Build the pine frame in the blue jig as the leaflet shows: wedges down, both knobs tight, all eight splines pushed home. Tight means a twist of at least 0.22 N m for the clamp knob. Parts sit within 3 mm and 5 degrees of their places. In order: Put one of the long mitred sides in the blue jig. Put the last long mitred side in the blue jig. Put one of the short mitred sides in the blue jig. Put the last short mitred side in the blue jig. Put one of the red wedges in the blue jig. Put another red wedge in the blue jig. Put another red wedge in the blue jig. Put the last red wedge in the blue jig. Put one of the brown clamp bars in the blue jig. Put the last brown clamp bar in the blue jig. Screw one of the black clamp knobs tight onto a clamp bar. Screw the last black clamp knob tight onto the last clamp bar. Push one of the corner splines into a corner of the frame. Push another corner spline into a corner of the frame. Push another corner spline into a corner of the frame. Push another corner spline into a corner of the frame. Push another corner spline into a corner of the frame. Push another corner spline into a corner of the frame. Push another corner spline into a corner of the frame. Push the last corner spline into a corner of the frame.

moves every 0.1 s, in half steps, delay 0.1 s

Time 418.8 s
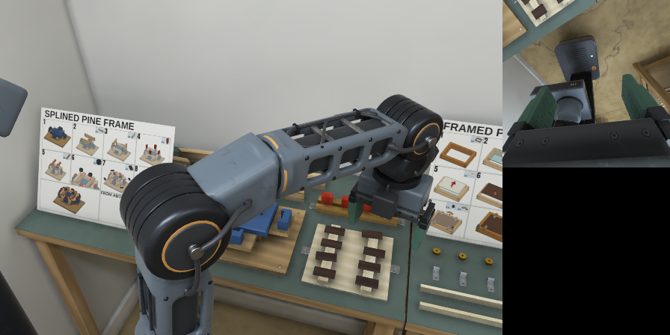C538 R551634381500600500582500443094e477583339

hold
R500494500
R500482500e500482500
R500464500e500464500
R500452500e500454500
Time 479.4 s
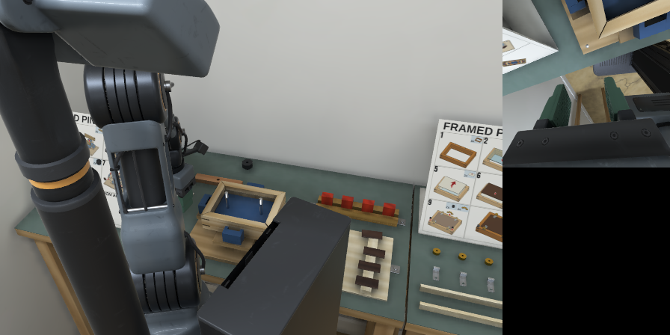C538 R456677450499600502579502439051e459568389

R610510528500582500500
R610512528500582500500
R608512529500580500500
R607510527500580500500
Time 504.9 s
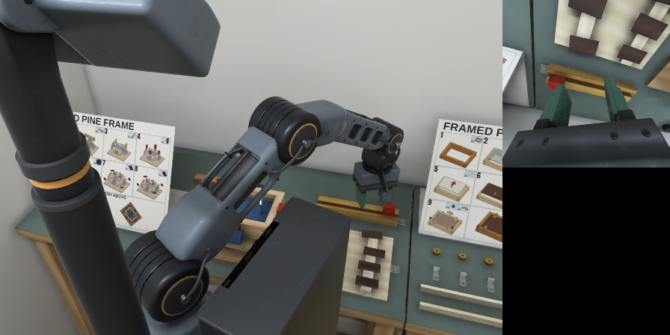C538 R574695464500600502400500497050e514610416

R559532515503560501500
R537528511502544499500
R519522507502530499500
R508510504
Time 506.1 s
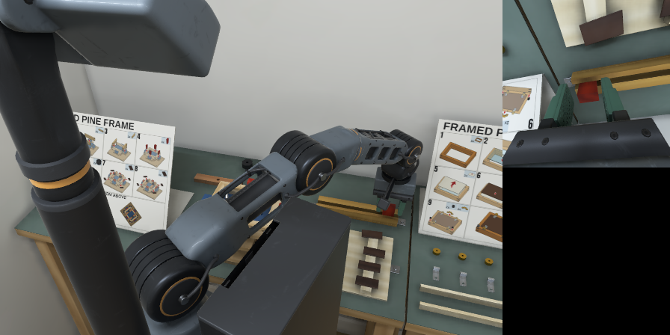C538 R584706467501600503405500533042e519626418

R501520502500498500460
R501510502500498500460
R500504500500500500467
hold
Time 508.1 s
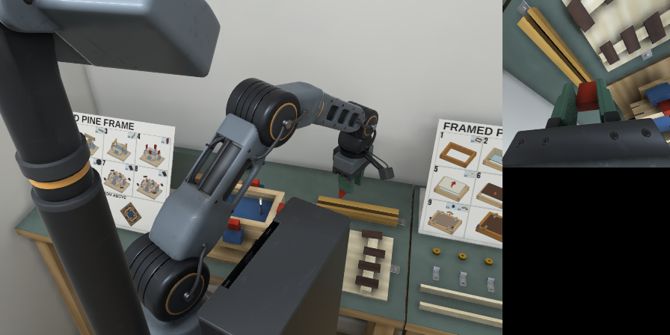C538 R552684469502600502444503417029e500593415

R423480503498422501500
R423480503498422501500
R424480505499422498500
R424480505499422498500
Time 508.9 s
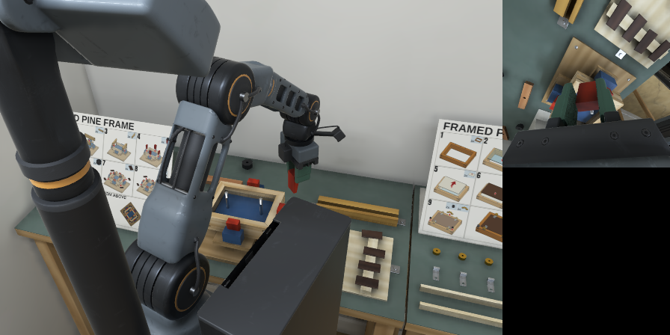C538 R520676471501600501554501416029e482580410

R423480503500420500500
R423478503499422498500
R424478505497422499500
R424480505498422501500
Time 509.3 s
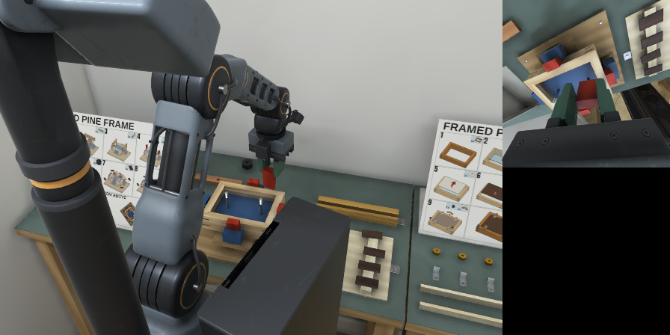C538 R503671472501600501591499459029e474576406

R423482503498422501500
R423480503500422500500
R423480503500422500500
R424482505498422501500
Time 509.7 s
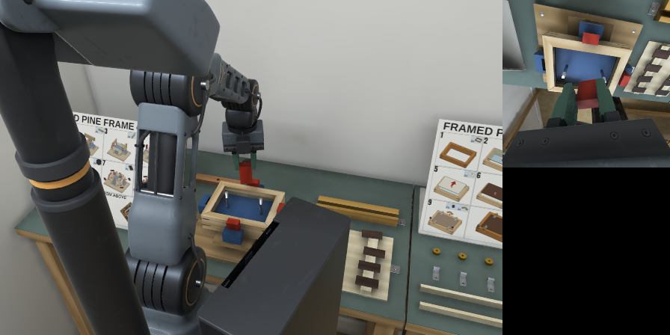C538 R487667473501600501599499516029e467573402

R426488504498420501500
R428498504500420500500
R430508503501422502500
R437524505501426502500
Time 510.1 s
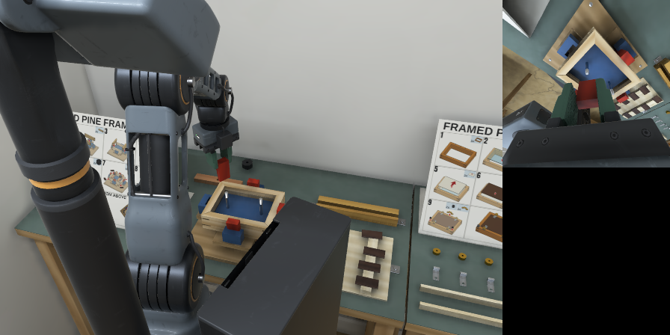C538 R471666474500600501573499568029e462572402

R447540504500432500500
R463554501500444500500
R475562501500456500500
R488552502500472500500
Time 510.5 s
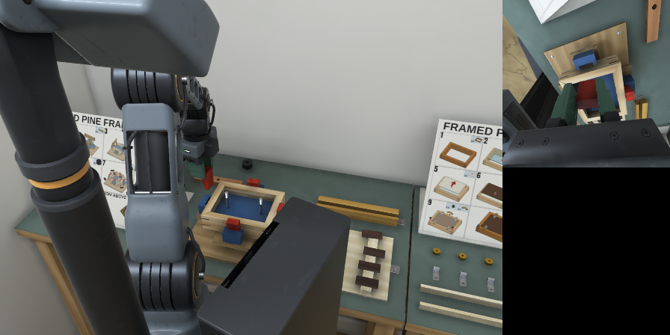C538 R463677475500600500538500593029e460575407

R496536499500486500500
R499516498
hold
hold
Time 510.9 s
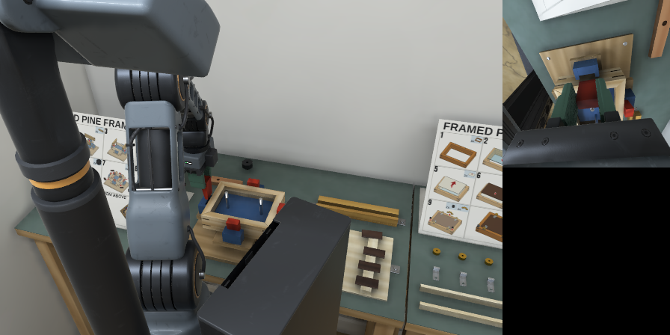C538 R462682475500600500532500595029e460576410

R500514500498500501500
R498528501
R498540501
R500542500
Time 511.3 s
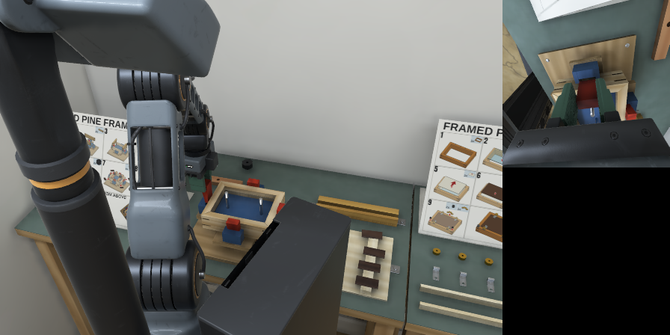C538 R462687475500600499532501595030e460578413

R504542499
R504536499
R503526497
R502518499
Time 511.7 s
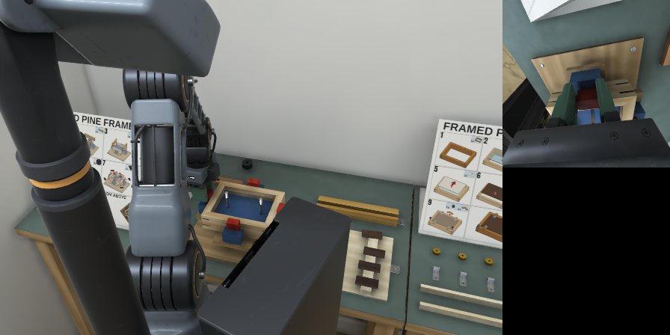C538 R462694474500600500532500595029e460581417

R501514502
hold
R501510502
R501506502501500502510
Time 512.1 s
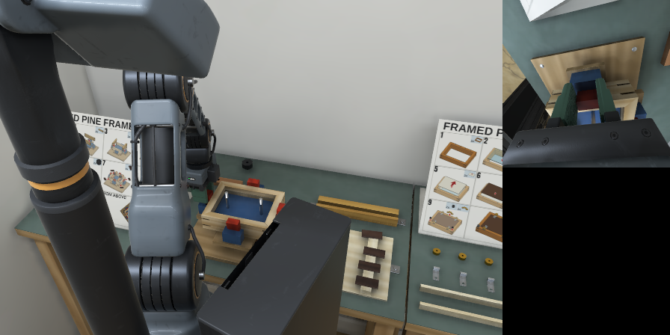C538 R462694474500600500532500595029e460581418

R501506502501500502509
hold
hold
R500498500
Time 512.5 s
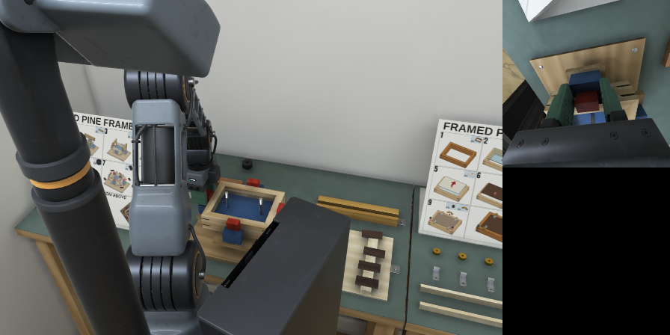C538 R463695474499600500532501595039e460582418

hold
hold
hold
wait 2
R500486500
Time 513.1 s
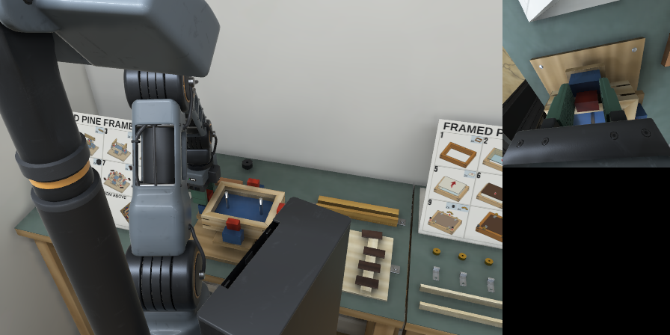C538 R463695474499600500532500595038e460581418

R500470500500500500514
R500452506
R502444518
R504458541
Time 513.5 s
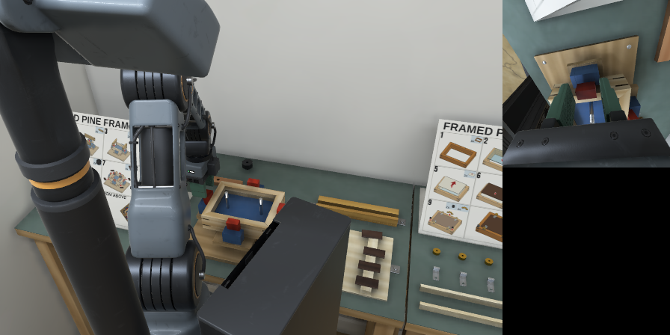C538 R463685476499600500532500595047e460578413

R507486563
R509520587
R511544601
R511562603
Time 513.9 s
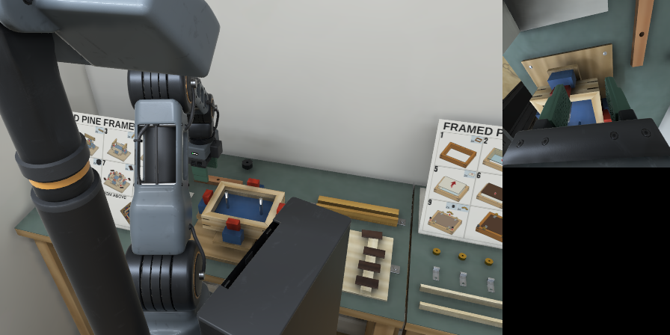C538 R465688493499600499532501595052e461587425

R510570599502498499500
R509572589
R509568577
R507564561
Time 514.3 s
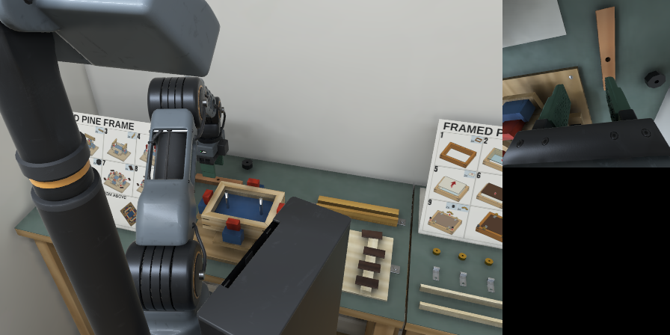C538 R467702512500600499531501595052e462607440

R506560544
R503550529
R502536514
R501520504
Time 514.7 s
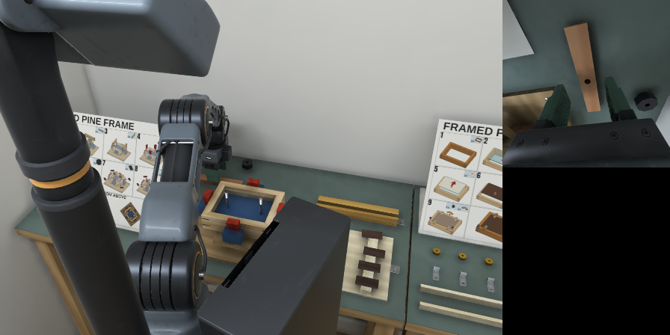C538 R468713519500600500531500595052e463620446

hold
R500500500
hold
R498500501500500500487
R498510501
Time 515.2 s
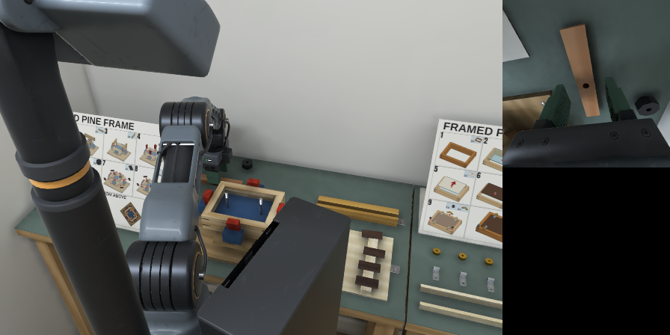C538 R468714519500600500531500595052e463620446

R500522500
R500528500
R500526500501500497460
R498516501501500497460
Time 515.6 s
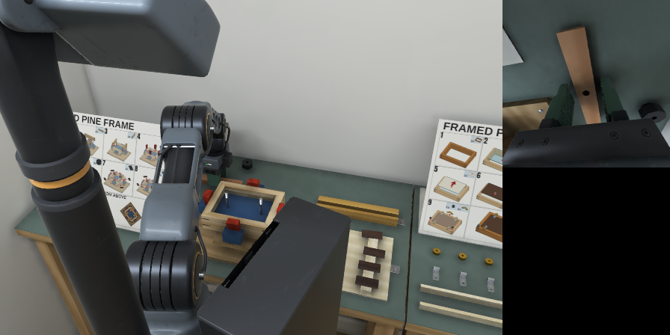C538 R468719519500600500531500595032e463623447

hold
hold
R500498500
R500488500
